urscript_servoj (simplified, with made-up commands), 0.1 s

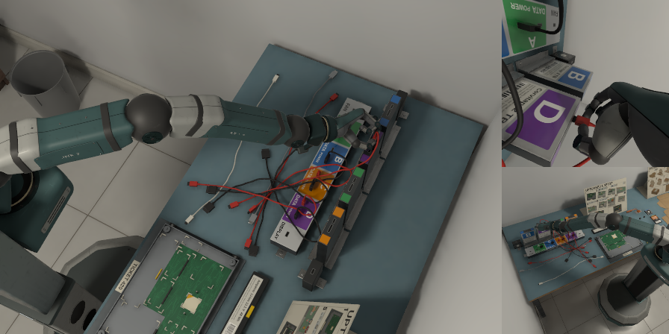R joints 53 81 48 -20 -70, 546 -699 168, -4 -89 -46, 99 -8 6, 2, tips 17 34 106, 20 58 108, 6 45 62. Torso joints 769. Base. Camera -181 -760 1431, 39 23 -89, 39 -92 -7
servoj([0.9322, 1.4205, 0.8344, -0.3470, -1.2162])
rq_move(250)
set_thumb([0.017, 0.034, 0.106])
set_index([0.020, 0.058, 0.108])
set_middle([0.006, 0.045, 0.062])
set_torso([0.769])
set_base([0.000, 0.000, 0.0000])

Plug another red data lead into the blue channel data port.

servoj([0.9342, 1.4375, 0.8229, -0.3627, -1.2074])
rq_move(255)
set_thumb([0.020, 0.048, 0.099])
set_index([0.021, 0.044, 0.100])
set_middle([0.006, 0.045, 0.063])
set_base([0.000, 0.000, -0.0004])
